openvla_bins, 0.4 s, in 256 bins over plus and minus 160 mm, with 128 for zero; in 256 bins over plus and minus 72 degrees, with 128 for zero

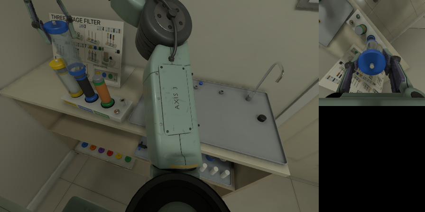R -294 -215 402, -7 62 78, -88 33 -34, 55. Base. Head 18 49. Camera 1325, 0 -66 -75

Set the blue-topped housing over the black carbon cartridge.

121 150 161 124 133 124 100 128 128 128 128 128
